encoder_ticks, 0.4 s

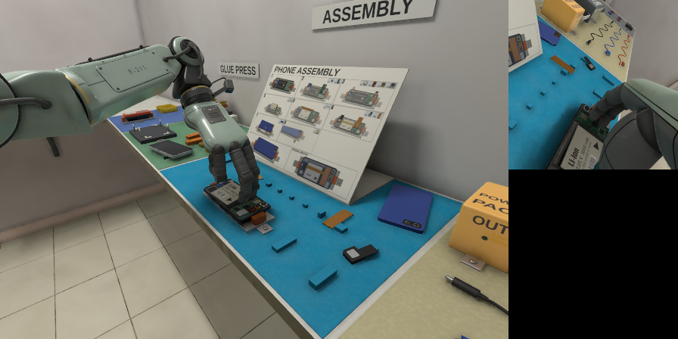R joints -41 12 88 -36 -112 105, 481 194 54, 0 0 -100, 28 -96 0, 90, tips 19 1 149, 30 109 150, 8 111 150, -13 48 80. Torso joints 782. Camera 374 -263 301, 29 86 -43, 94 -34 -4
1576,2182,3047,1637,769,3239,90,19,1,149,30,109,150,8,111,150,-13,48,80,782

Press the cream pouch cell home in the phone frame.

1580,2198,3025,1637,776,3240,61,19,17,149,30,92,150,8,95,150,-13,48,80,782
